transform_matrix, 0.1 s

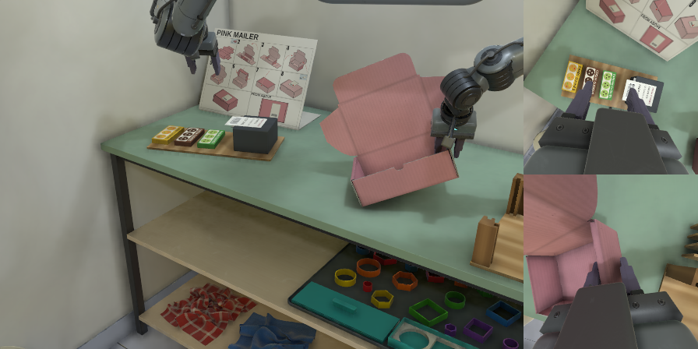R 335 -168 136, 47 -2 -88, -4 -100 0, 34. L 591 509 245, 47 -1 -88, -2 -100 0, 64. Base. Camera -967 36 686, 88 17 -44, 19 -98 -2
right matrix: 0.881 -0.040 0.471 0.335 -0.036 -0.999 -0.017 -0.168 0.471 -0.001 -0.882 0.136; gripper: 0.034
left matrix: 0.884 -0.023 0.466 0.591 -0.021 -1.000 -0.009 0.509 0.466 -0.002 -0.885 0.245; gripper: 0.064
base: 0.000 0.000 0.000

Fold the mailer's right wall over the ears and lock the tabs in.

right matrix: 0.881 -0.040 0.471 0.335 -0.036 -0.999 -0.017 -0.168 0.471 -0.002 -0.882 0.136
left matrix: 0.884 -0.023 0.466 0.591 -0.021 -1.000 -0.010 0.509 0.467 -0.001 -0.884 0.245
base: -0.001 0.000 -0.002
